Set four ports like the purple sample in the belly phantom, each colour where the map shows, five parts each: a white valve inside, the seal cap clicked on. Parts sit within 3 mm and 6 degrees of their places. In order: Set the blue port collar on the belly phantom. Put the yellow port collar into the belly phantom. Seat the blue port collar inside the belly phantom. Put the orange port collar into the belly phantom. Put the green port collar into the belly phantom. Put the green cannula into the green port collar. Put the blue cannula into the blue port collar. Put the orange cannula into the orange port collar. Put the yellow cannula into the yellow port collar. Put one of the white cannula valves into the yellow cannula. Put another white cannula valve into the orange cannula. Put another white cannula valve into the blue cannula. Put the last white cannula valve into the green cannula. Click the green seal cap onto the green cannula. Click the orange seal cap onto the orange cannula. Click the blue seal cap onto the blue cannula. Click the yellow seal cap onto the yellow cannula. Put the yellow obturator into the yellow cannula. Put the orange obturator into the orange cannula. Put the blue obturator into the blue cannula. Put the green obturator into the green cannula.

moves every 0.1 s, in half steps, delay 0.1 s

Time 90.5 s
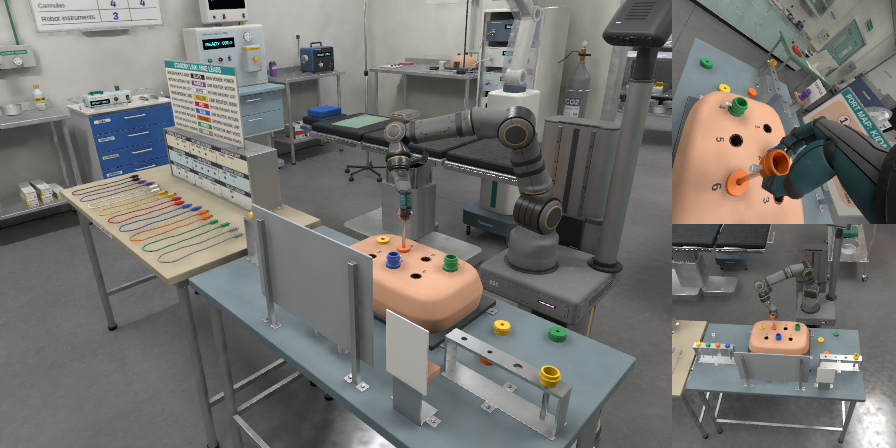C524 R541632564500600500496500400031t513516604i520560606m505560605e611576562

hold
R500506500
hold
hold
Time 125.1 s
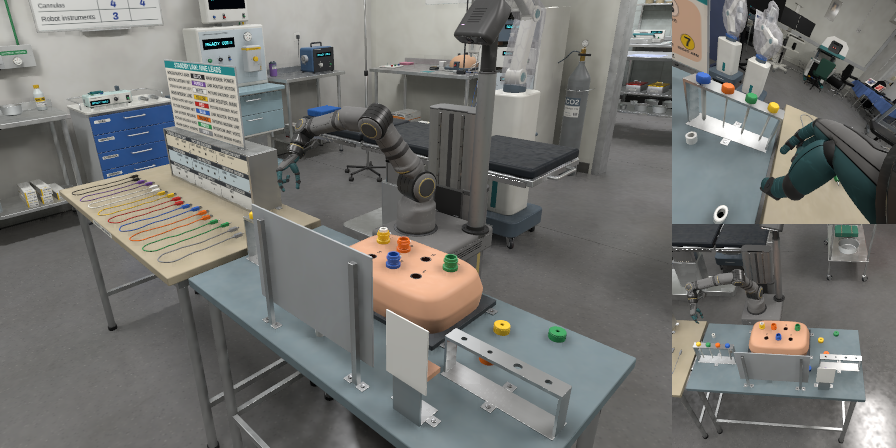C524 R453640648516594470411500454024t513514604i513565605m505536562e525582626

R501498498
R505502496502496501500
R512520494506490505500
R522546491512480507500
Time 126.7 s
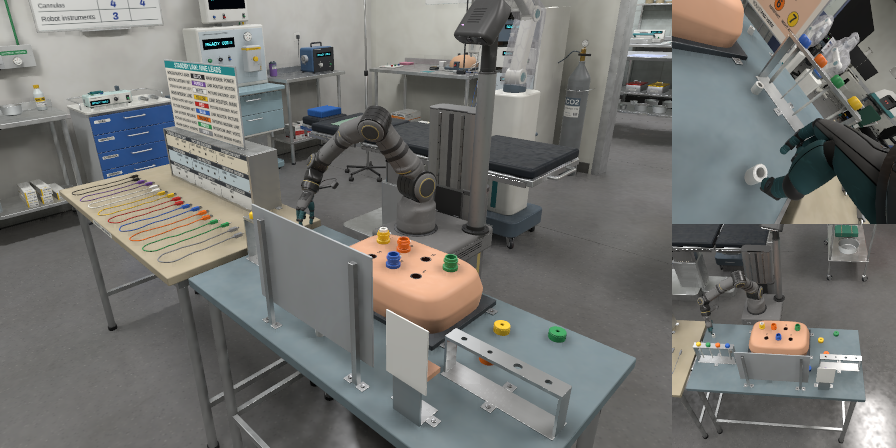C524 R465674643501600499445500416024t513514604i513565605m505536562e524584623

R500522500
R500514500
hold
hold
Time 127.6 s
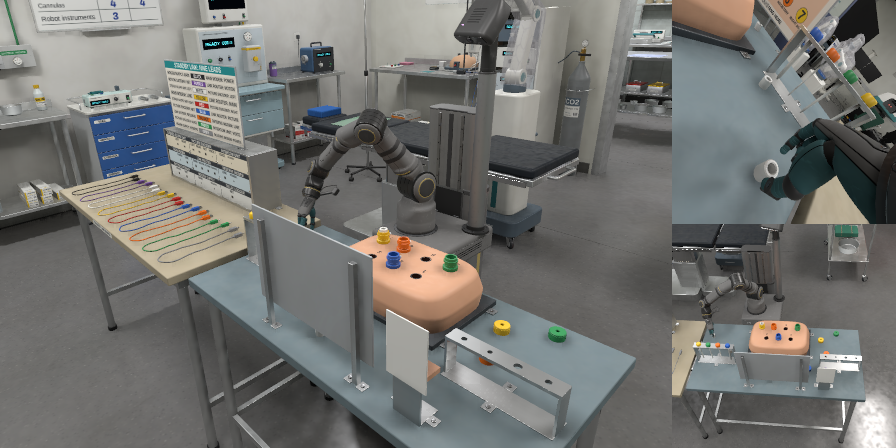C524 R466679643500600500447500415024t513514604i513565605m505536562e521585623

R498526503t500505500i500496500e480516493
R497522500t500504500i500496500
R498514499t500504500i500496500
R498508499t500504500i500496500
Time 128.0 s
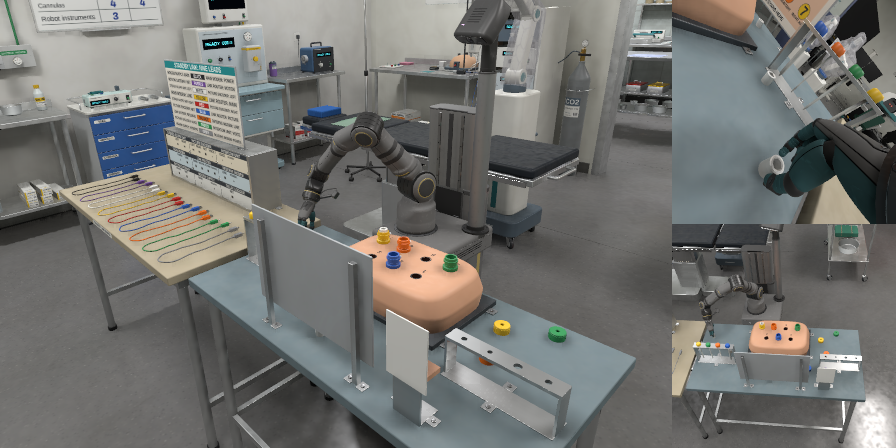C524 R466683644500600500447500415016t513520604i513560605m506536562e519587623

Rt500504500i500496500
Rt500504500i500496500
Rt500502500i500498500
Rt500503499i500497499
R500494500t500507498i501493498m500500498
R500486500t501510497i502490497m500500497
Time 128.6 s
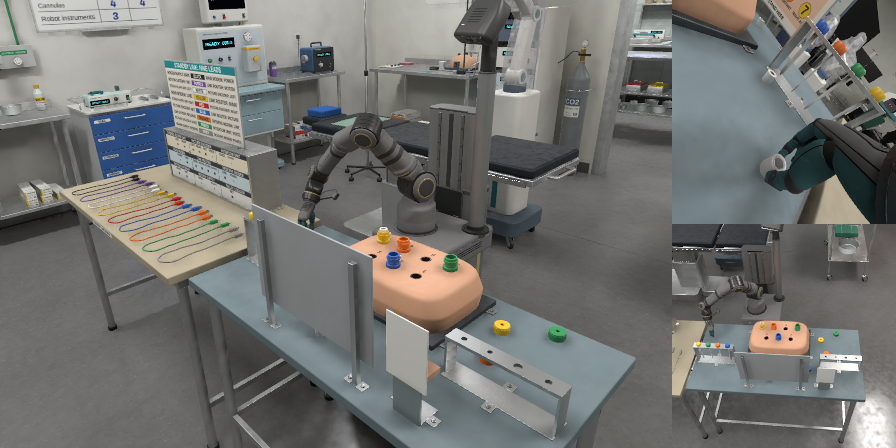C524 R466684644500600500447500415010t513523605i513556605m506536562e518588622

R500470500
R504452495500496500500t501510497m500500497
R521434478500488500500i501490498
R542420456500478500500m500500497
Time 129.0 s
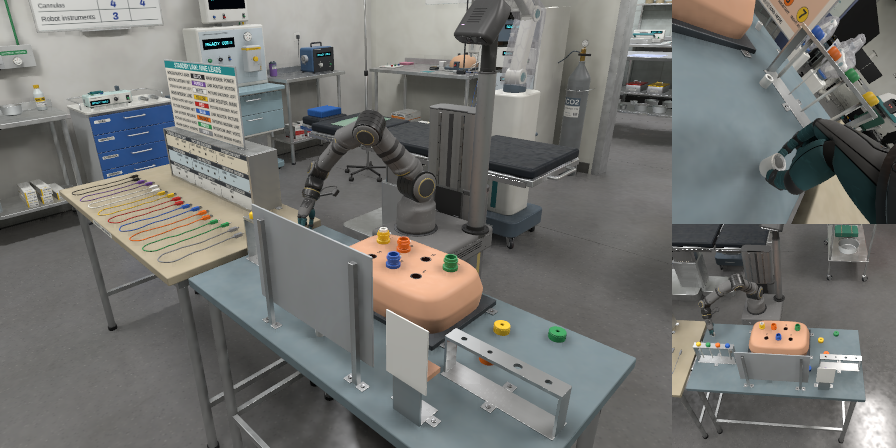C524 R466679643500600500447500415009t513524604i513556605m506536558e520586623

R565420431500468500500t500506499i500493499
R582424416500460500500t501507499i501492498m500500497e628436539
R593434407500456500500t501508498i501491497
R598442403500452497500t501510497i501490497
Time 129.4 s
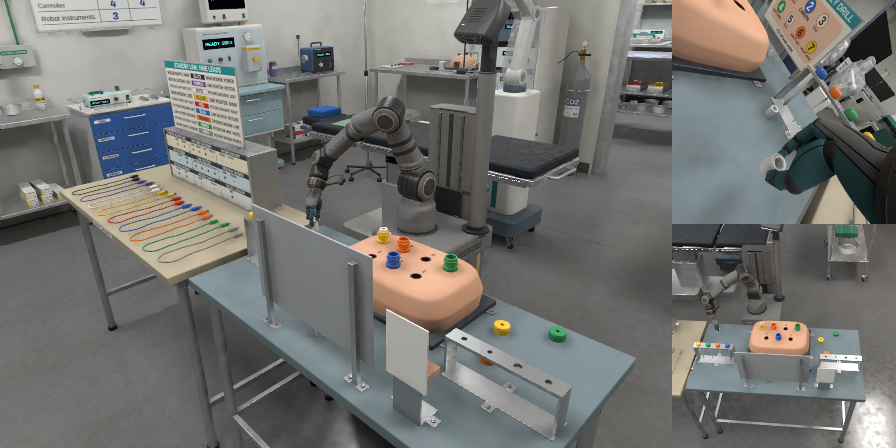C524 R475667633499600501461500408009t513524604i513555605m506536555e535577625

R599448402500452497500m500501499
R598448401500450497500m500501499
R595446401500450500500
R595444401500450500500
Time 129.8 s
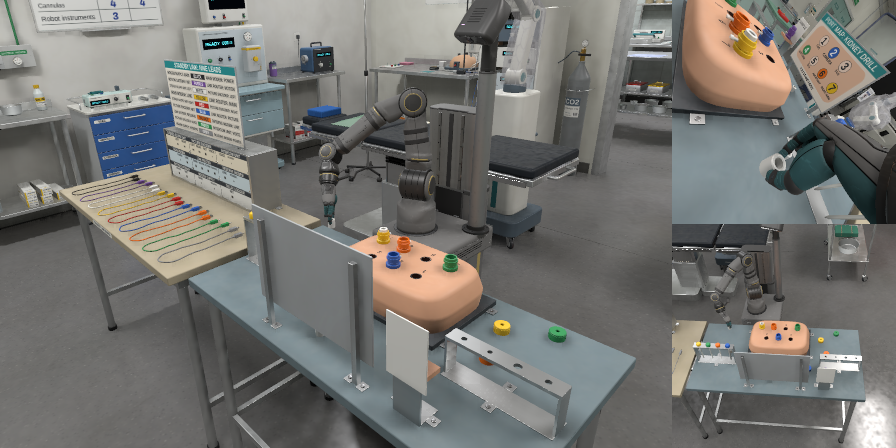C524 R490659618501600500486500401009t513524604i513555605m506537553e556572646

R598446401500450500500
R601446400500450500500
R601446400498450499500
R601446400498450499500
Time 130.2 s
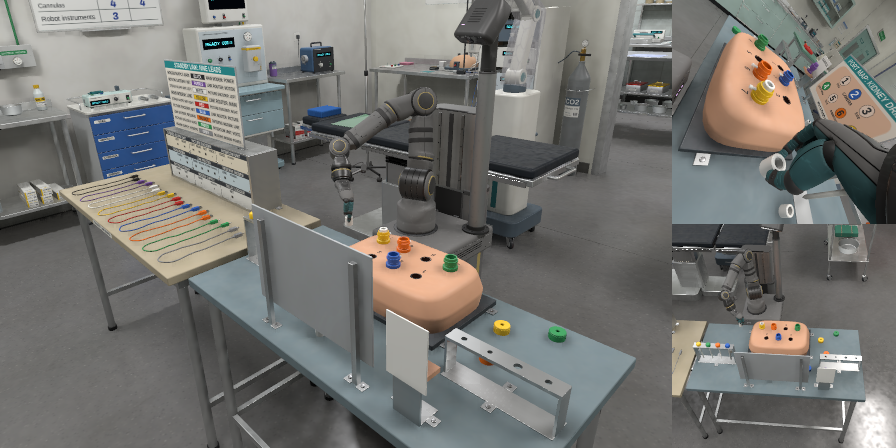C524 R504651603500600501512501401009t513524604i513555605m506537553e564575657

R599448399498450499500
R599448399498450499500
R600448397498450499500
R602448399500450497500
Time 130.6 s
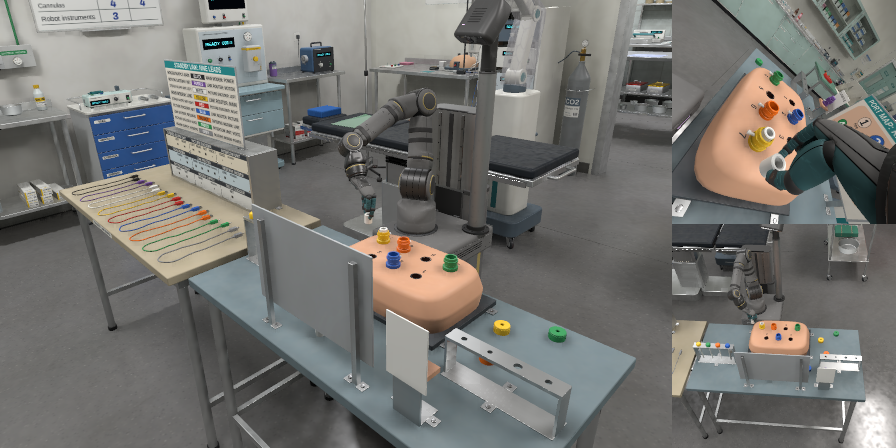C524 R519643587499600500537501407009t513524604i513555605m506537553e564576660

R602454399500452497500
R601462400500456497500
R587486412498462499500
R569510429498470499500
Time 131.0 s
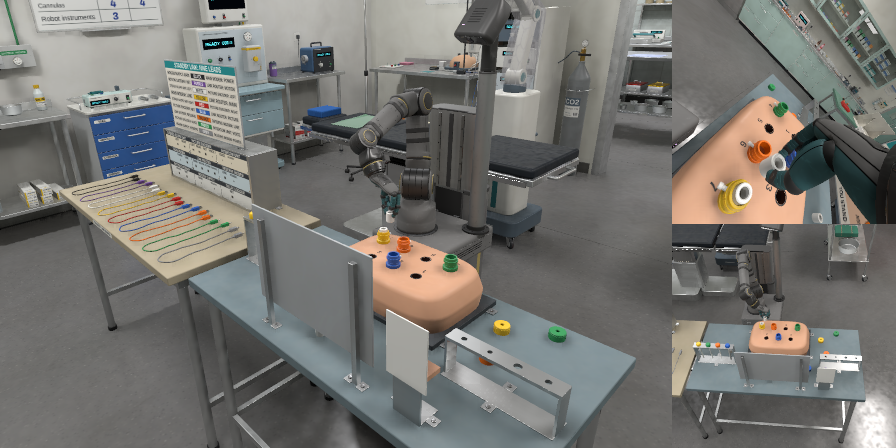C524 R534636572500600501558501419009t513524604i513555605m506537553e560574655

R545532456498480499500
R523544475498488499500
R509542492t501508498i502492498m500501499
R502534497t500505499i501496499
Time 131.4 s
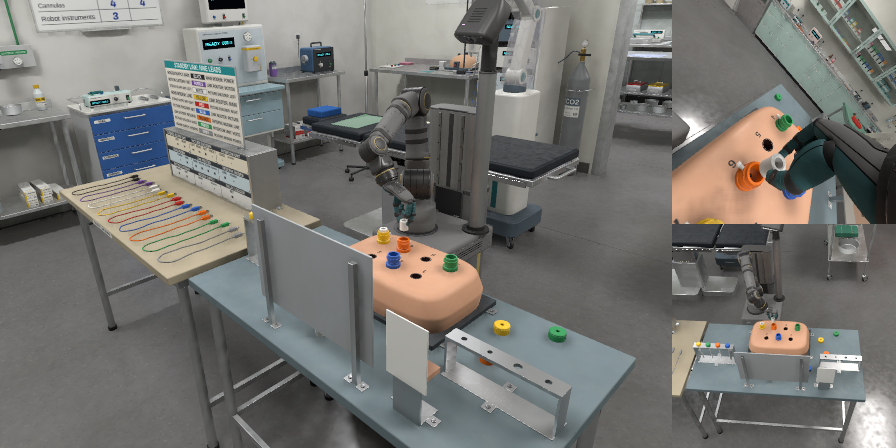C524 R541640565500600500567500426009t513524604i513555605m506537553e558573648

R498522499t500504499m500500501
R498514499i500496499m500499502
Rm500499503
hold
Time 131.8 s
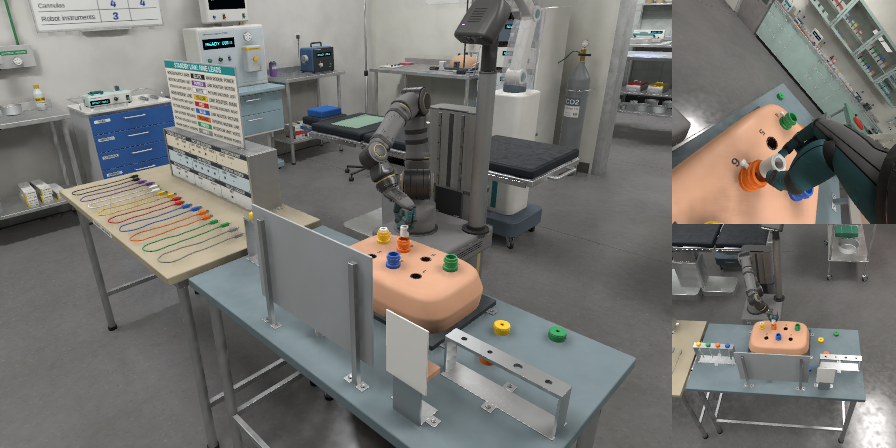C524 R541644564500600500568500426010t513523604i513556605m506537554e557572646

R499502502
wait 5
R497500500
hold
hold
hold
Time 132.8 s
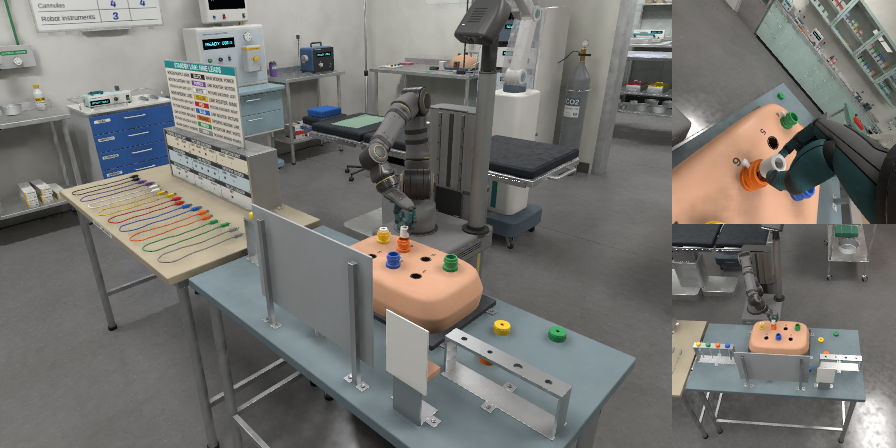C524 R541644565500600500568500426010t513524604i513556605m506537556e557572646

R496502499
R496504499
R494508498
R496512499
R497514500
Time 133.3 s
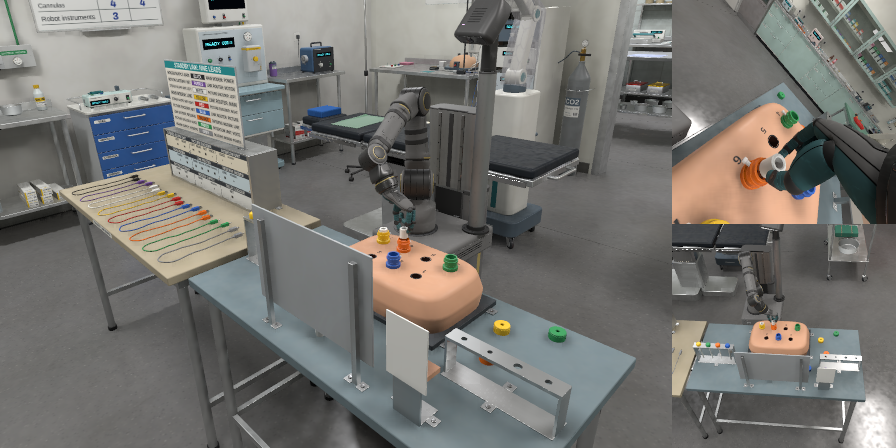C524 R540645564500600500568500426010t513524604i513556605m506537556e557572646

R497514500
R497514500
R498516499
R498516499
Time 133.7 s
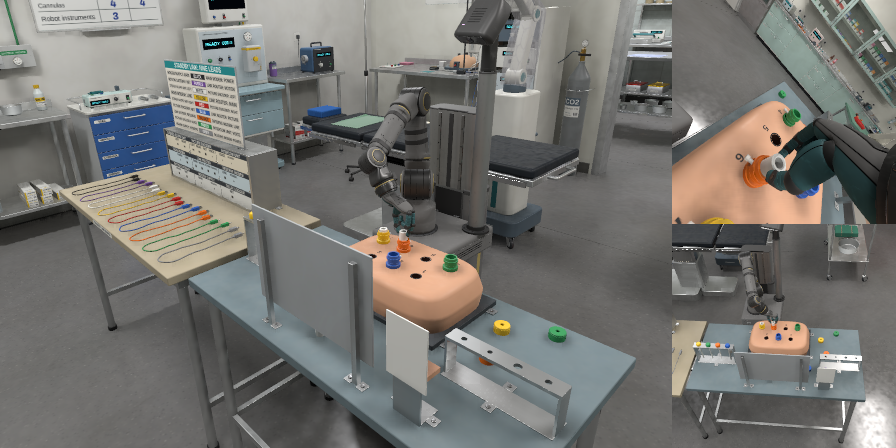C524 R540647564500600500568500426010t513524604i513556605m506537556e557572645

R500516500
R499514502
R499514502
R497512500
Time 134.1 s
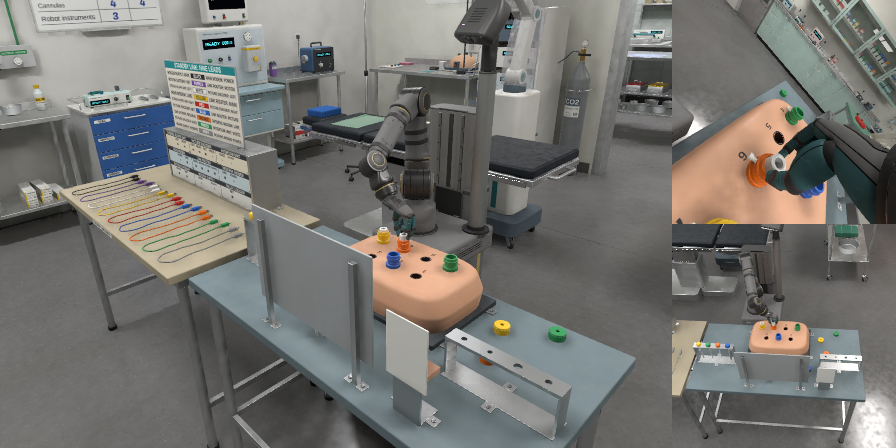C524 R540650565500600500568500426010t513524604i513556605m506537556e557572644

hold
R497500500t501504499
Rt501505499i501495499
hold
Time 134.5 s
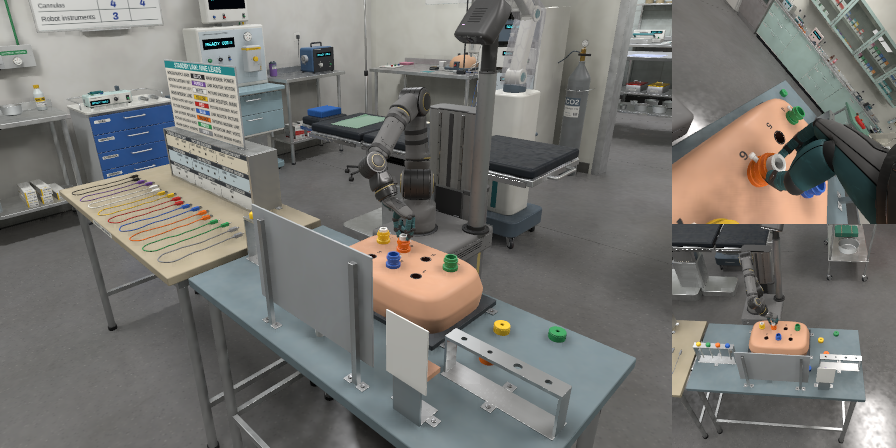C524 R540650565500600500568500426010t513523604i513556605m506537556e557572643

hold
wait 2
R498498499t500504499i500496499
Rt500501500i500499500
Rt500499500i500501500
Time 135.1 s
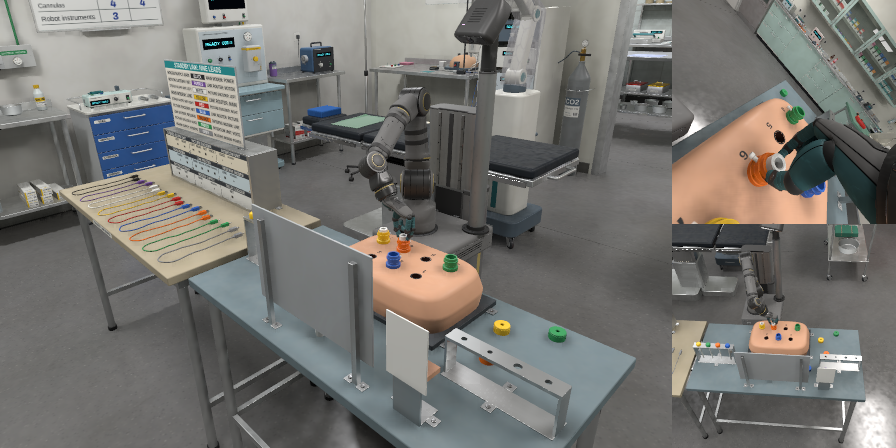C524 R540650565500600500568500426010t513523604i513556605m506537556e557572643

R497496500t500499500i500501500
R499488502t500498500i500502500
R499474502t500497500i500502500
R500448500500504500500t500494500i500506500m500500501
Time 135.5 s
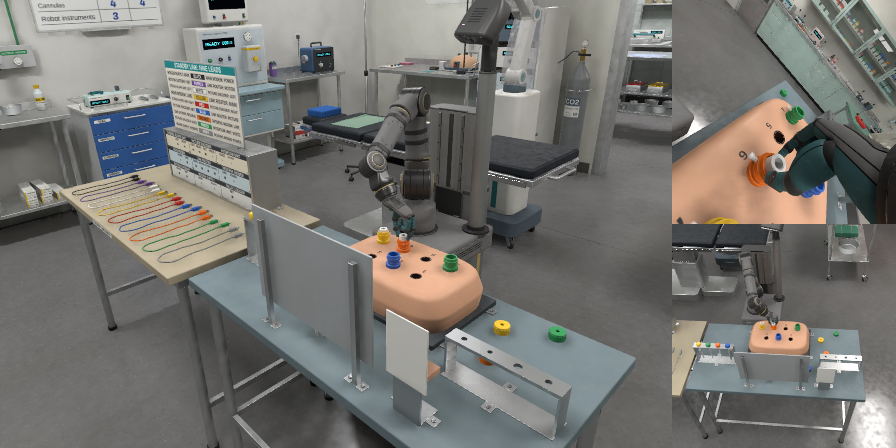C524 R540650564500600500568500426013t513522604i513557605m506537556e557572644

R494422501500510500500t500492500i500507500m500500504
R474410508500520500500m500500505
R449414519500530500500m500500504
R416454533501540498500m500500503
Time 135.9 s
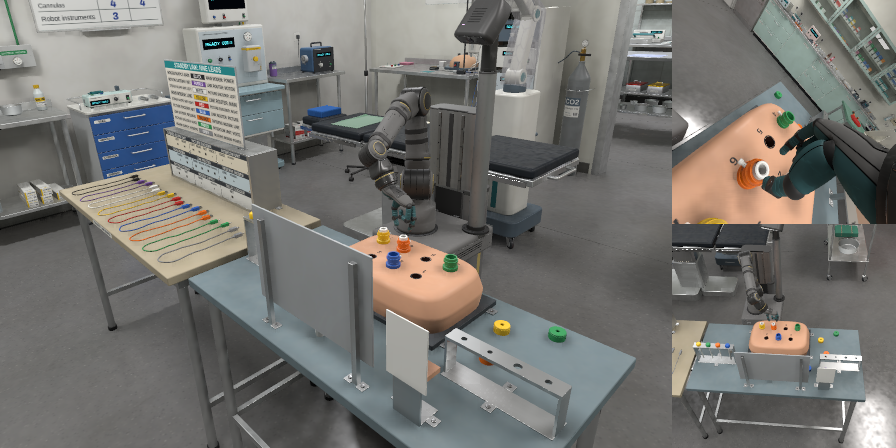C524 R540640565500600500565500424023t512515604i513564605m506537559e558573648

R392498542501546498500
R378538547501550498500
R375562549500550500500
R375574549502550501500
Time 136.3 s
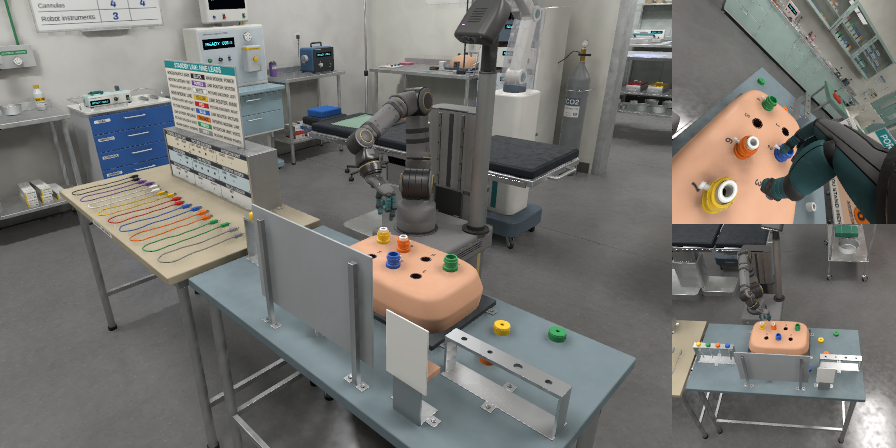C524 R526636570501600500546500411025t512513604i513565605m506537562e560573651

R376580551502550501500
R377582549502552501500
R377584549500552503500
R376584548500552503500
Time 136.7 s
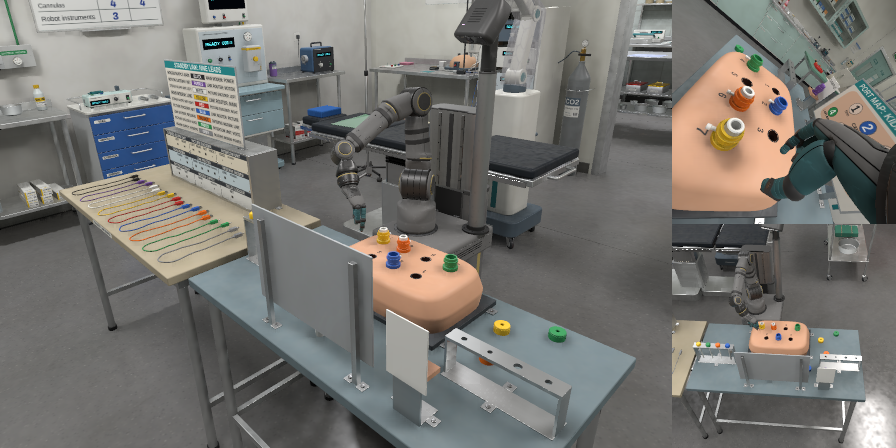C524 R507648578501600500521500402025t513513604i513565605m506537562e557572645

R375584549500552503500
R375584549502552501500
R377582549502550501500
R383580548502544501500
